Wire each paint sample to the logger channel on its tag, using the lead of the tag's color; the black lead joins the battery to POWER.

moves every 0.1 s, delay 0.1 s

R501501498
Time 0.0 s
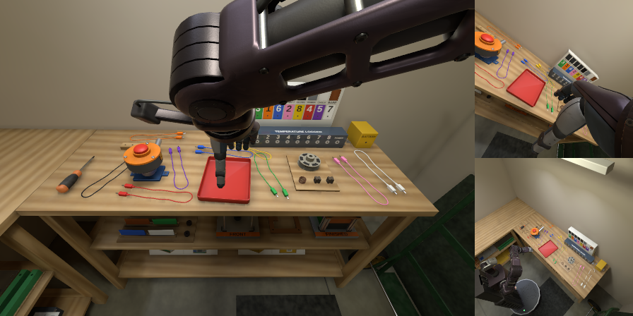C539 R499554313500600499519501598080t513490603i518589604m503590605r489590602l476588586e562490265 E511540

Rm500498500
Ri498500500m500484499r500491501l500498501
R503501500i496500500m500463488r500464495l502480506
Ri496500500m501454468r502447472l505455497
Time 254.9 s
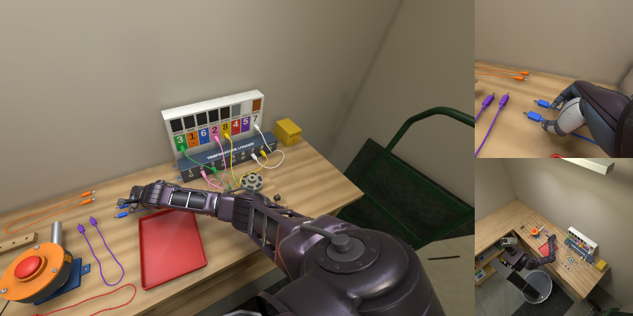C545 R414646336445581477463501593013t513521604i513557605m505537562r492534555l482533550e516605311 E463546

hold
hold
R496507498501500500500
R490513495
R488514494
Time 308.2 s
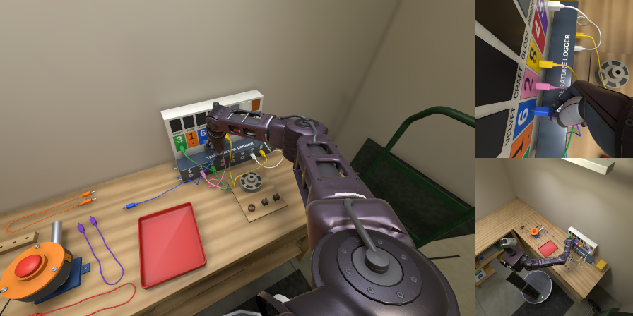C545 R474624392428561532567573512000t509537603i513550607m506537553r492536547l482535543e543570336 E463546

R500502502
R501502502
hold
R500501502
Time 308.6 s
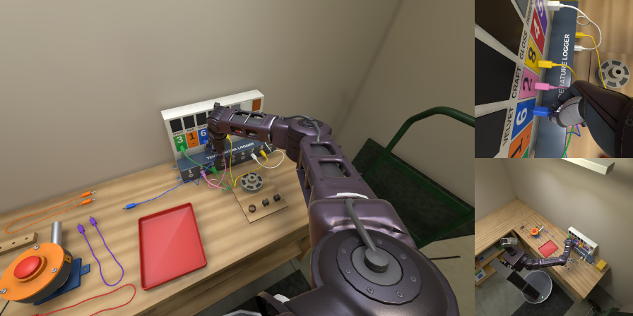C545 R475624390427561532567573513000t510536604i513549607m506537553r492536547l482535543e546570335 E463546

hold
hold
R500501502l500501500
R501501501t504511495i503483493m500500502r500500501l500500501
R501501500t503498499i501496497m500499506r500498503l500499503
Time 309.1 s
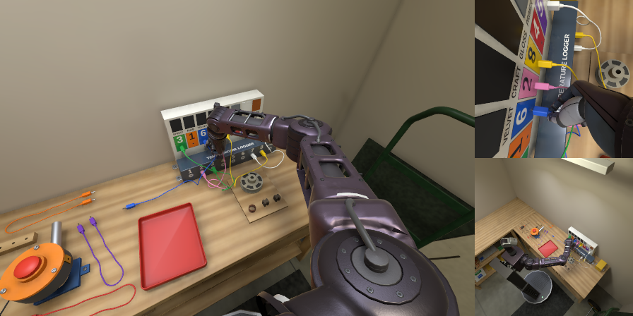C545 R475624390427561532567573513000t510536604i513548607m506537553r492536547l482535543e546570334 E463546

Rt503490500i500506499m500499507r500498507l500499504
Rt502490500i499508499m500500504l500499503
Rt501490501i499507500m499500502
Rt500495501m499500502r500500502l500500501
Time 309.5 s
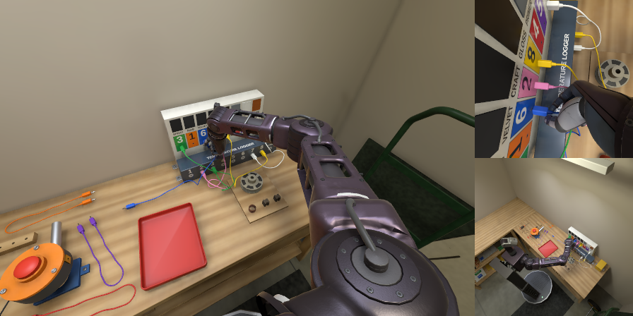C545 R475624390427561532567573513004t513528604i513552605m506537559r492534553l482534547e547570334 E463546

R502502500t500499500i500501500l500500501
Ri500499500m500500502
Ri500499500l501499502
hold
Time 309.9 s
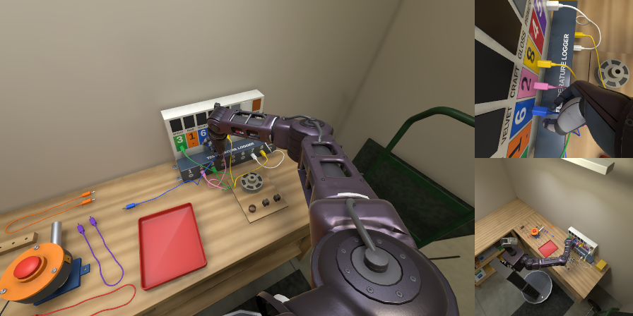C545 R475624389427561532567573513009t513524604i513555605m505536562r492534555l482533549e547570334 E463546

hold
R501501501t500504500i500495500
hold
Rt500504500i501495500
R501501500t500504500i501495500
Rt500504500i501494500
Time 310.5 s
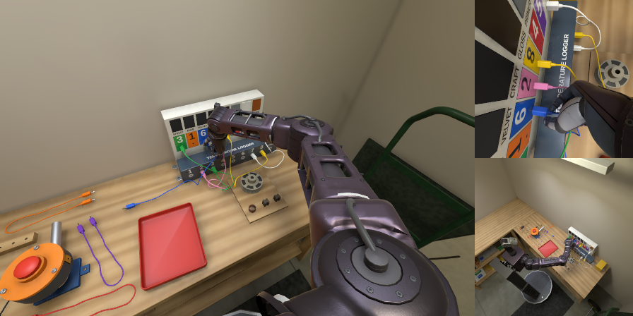C545 R475624390427561532567573513003t513528604i513550606m505537562r492534555l482533550e547570334 E463546

Rt500504500i500499499
R501501501t500504500
Rt500504500i500501499
Rt500505500
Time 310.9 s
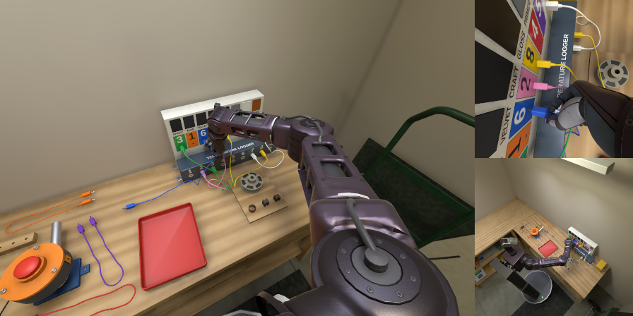C545 R475624389427561532567573513000t513531605i513549605m505537562r492534555l482533550e547570334 E463546

Rt500505500
Rt501507497i501493498
Rt502513494i502486495m500500497r500500498l500501498
Rt503519491i503480492l501500498
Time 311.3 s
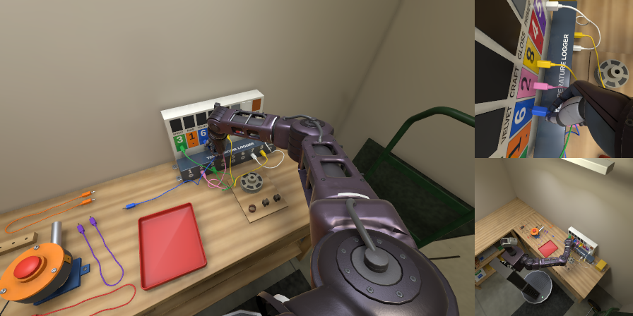C545 R475623389427561532567573513000t512534605i513550605m505537562r492534555l482533550e547570334 E463546

Rt502513495i502487495r500500497l501500498
Rt501508498i500492498m500500497l500500498
Rt502509497i500490497r500500498l500500498
Rt502508497i501491497m500500497r500500498l500500498
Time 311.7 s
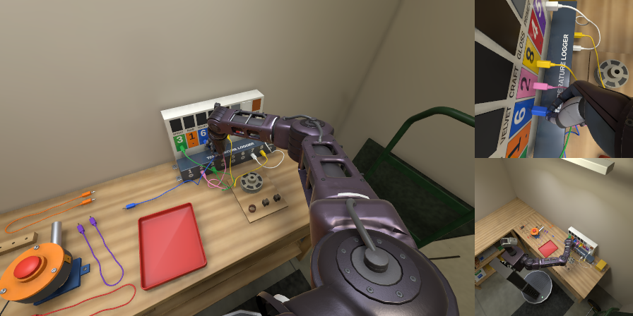C545 R475623389427561532567573513000t512535604i514549605m505537559r492534553l483533547e547570334 E463546

Rm500500497r500500498
Rr500500498l500501498
Rm500500498r500500498
R499501504
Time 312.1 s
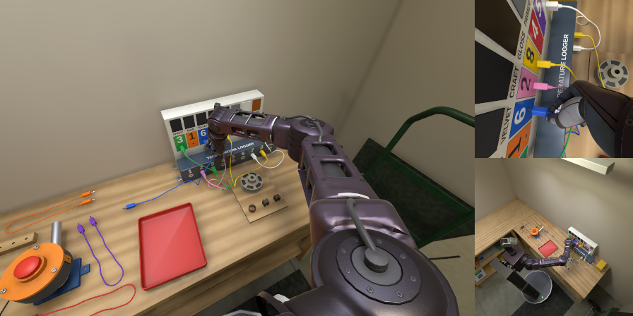C545 R475623389427561532567573513000t512534604i513548605m505537555r492534551l482533545e547570334 E463546

R497501507
R495500509t502510497m500501499r500501499l500501499
R495500511t503511496i502488496
R495501511t504512496i503486495r500501499
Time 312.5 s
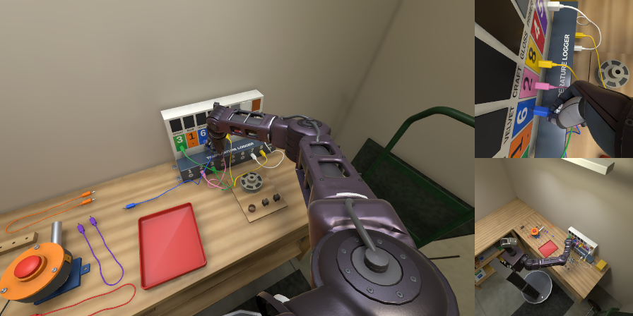C545 R474623391427561532567573513000t510535604i513549606m505537554r492534549l482534544e545570335 E463546

Rt505513495i503483494m500500499r500501499
R495502510t505514495i503481493
Rt505515494i504479492r499501499
Rr499501499
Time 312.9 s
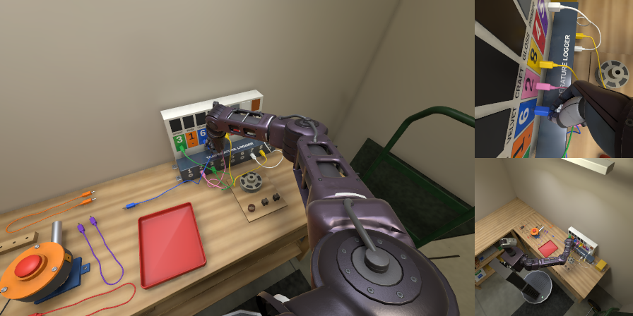C545 R474623392428561532567573512000t509538603i513551606m505538553r492535548l482535543e543570336 E463546

R495501509
hold
hold
R493501511
R491501513
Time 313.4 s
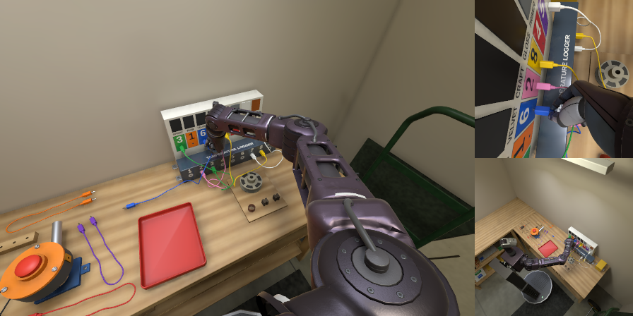C545 R474623392428562532567573512000t509539603i513552606m505538553r491536548l482535543e543570336 E463546

R492502512
hold
hold
R492501514
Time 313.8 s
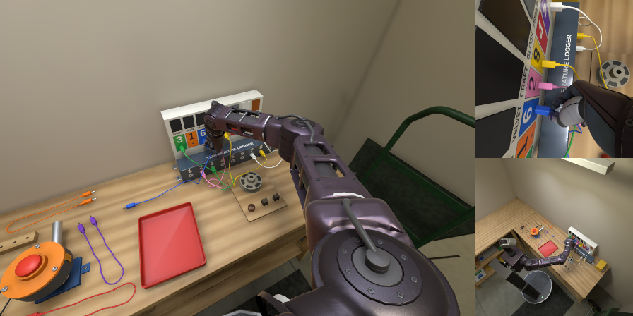C545 R473623393428562532568573512000t509539603i513552606m505538553r491536548l482535543e541570336 E463546

R490501516
hold
R492501515
R496502510
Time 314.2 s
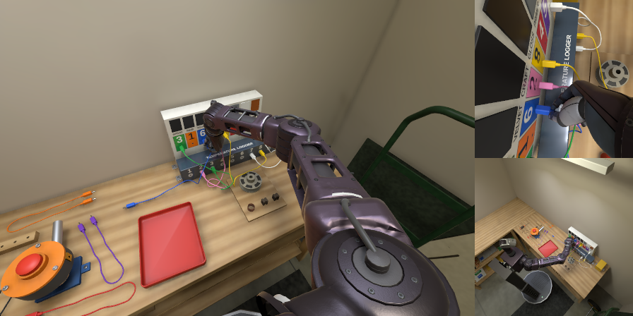C545 R472623394428562531568573511000t509540603i512553607m505538553r491536548l482535543e539570337 E463546

R500503504
R501503502
R501502502
R500502502
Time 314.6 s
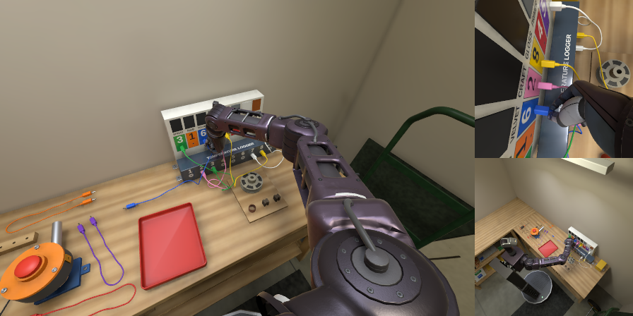C545 R474623391428561532567573512000t510538603i513551606m505538553r491536548l482535543e544570335 E463546

hold
hold
Rt504513494i503481492m500500501
Rt504502498i502491496m500500502r500498502l500500502
Rt503489501i500503499m500499505r501497504l501498504
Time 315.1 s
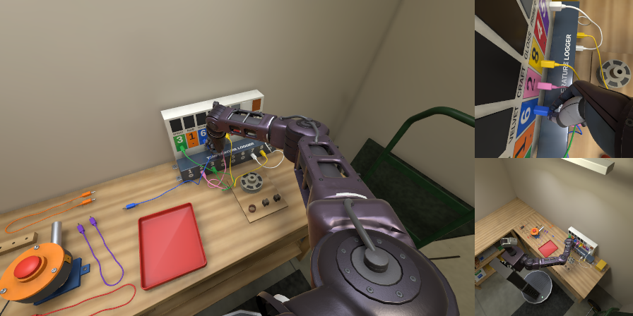C545 R474623391427561532567573513000t510537603i513550606m505538553r491536548l482535543e545570335 E463546

Rt503485501i500507499m500499508r500499504l500499504
R500500502t503484501i500507500r500500503
Rt501491500i500506500m500500504r500500502l500500501
Rt500498500i500502500r500500502l500500501
